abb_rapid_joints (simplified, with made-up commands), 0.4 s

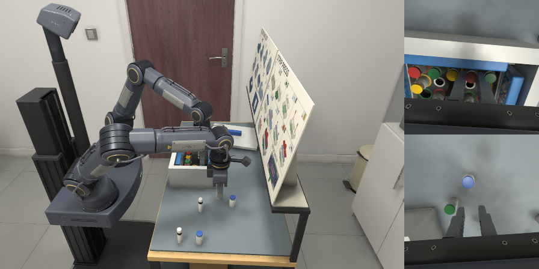R joints 10 39 28 71 -37 80 21, 560 -214 79, 0 0 -100, 1 -100 0, 23. L joints -46 46 -21 75 -3 71 31, 486 -31 81, 0 0 -100, 1 -100 0, 18. Torso joints 432. Base. Camera 559 -954 774, -7 85 -52, 100 7 -2
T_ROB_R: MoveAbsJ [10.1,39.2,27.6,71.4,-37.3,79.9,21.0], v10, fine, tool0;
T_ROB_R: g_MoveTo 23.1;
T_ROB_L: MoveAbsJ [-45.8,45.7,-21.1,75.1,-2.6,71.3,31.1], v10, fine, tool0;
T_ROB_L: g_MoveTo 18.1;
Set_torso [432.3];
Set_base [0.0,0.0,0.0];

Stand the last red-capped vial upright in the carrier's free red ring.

T_ROB_R: g_MoveTo 36.1;
T_ROB_L: MoveAbsJ [-45.7,45.9,-21.1,75.1,-2.6,71.0,31.0], v10, fine, tool0;
T_ROB_L: g_MoveTo 33.1;
